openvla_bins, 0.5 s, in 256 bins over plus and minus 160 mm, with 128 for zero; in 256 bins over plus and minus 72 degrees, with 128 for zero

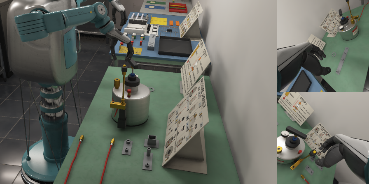R -77 -152 1255, -6 88 48, 100 3 7, 34, tips 15 22 124, 24 71 125, 7 71 126. L -124 -435 1788, -7 88 48, -81 -33 48, 39, tips 15 -20 124, 23 -74 126, 6 -74 125. Base. Camera 868, 6 -88 -48

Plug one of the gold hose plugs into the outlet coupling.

96 133 114 132 71 97 91 128 128 128 128 128 128 128 128 128 128 128 128 128 128 128 105 128 128 128 128 128 128 128 128 128 128 128 128
